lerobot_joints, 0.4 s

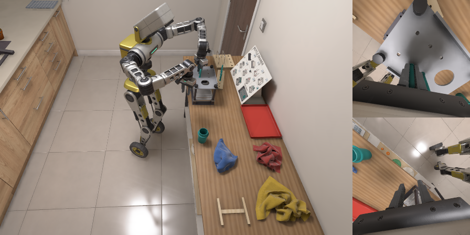R joints 102 39 -92 103 -79 94 162, 429 -142 228, 0 0 -100, -99 13 0, 33. L joints 104 41 -98 109 100 -88 -57, 413 147 200, 0 0 -100, 84 -55 0, 11. Torso joints 469. Base. Camera 825 -1172 1238, -27 60 -76, 90 44 3
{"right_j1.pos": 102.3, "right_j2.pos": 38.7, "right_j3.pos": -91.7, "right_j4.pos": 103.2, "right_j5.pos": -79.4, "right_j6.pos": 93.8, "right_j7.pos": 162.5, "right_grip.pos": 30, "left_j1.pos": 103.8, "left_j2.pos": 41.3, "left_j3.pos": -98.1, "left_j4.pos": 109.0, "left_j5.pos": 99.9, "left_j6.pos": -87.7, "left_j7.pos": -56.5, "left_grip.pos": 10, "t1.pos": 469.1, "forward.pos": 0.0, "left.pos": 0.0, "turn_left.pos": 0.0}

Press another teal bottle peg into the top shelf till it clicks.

{"right_j1.pos": 102.3, "right_j2.pos": 38.6, "right_j3.pos": -91.7, "right_j4.pos": 102.9, "right_j5.pos": -79.4, "right_j6.pos": 93.8, "right_j7.pos": 162.3, "right_grip.pos": 30, "left_j1.pos": 102.5, "left_j2.pos": 41.2, "left_j3.pos": -98.7, "left_j4.pos": 108.9, "left_j5.pos": 98.7, "left_j6.pos": -86.7, "left_j7.pos": -56.5, "left_grip.pos": 0, "t1.pos": 468.9, "forward.pos": 0.0, "left.pos": 0.0, "turn_left.pos": 0.0}
